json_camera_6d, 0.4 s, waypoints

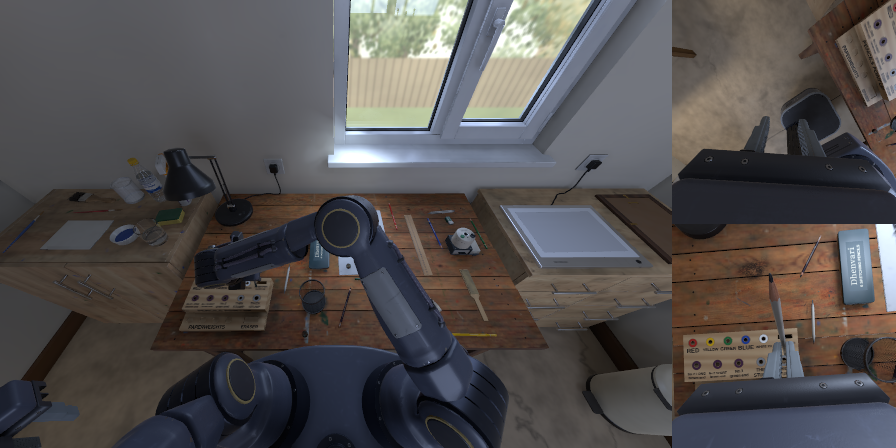R -261 156 690, 0 28 96, 100 -2 1, 6. L -468 335 366, 0 64 77, 65 -58 49, 40. Base. Head 0 50. Camera 780, 0 -64 -77
{"right": {"position": [-0.261, 0.156, 0.690], "rotation": [-0.025, -0.960, 0.277, 1.000, -0.023, 0.011], "gripper": 0.006}, "left": {"position": [-0.468, 0.335, 0.366], "rotation": [-0.763, -0.496, 0.415, 0.647, -0.583, 0.491], "gripper": 0.040}, "base": [0.000, 0.000, 0.000], "head": [0.000, 0.872]}

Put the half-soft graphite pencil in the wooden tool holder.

{"right": {"position": [-0.309, 0.160, 0.715], "rotation": [-0.001, -0.979, 0.205, 1.000, -0.001, 0.003], "gripper": 0.000}, "left": {"position": [-0.468, 0.335, 0.366], "rotation": [-0.763, -0.496, 0.415, 0.647, -0.584, 0.491], "gripper": 0.040}, "base": [0.000, 0.000, 0.000], "head": [-0.001, 0.872]}
